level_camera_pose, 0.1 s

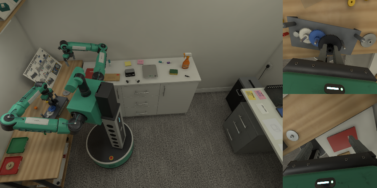R -751 1192 1362, -1 100 0, 28 0 96, 110. L -835 1260 902, -1 100 0, 19 0 98, 19. Base. Camera 1406, 0 79 61, 100 0 0
R312798590499600500528500596110 L291815475499600500519500598019 B500500500

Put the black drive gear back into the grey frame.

R312798591 L291816475499600500519500598000
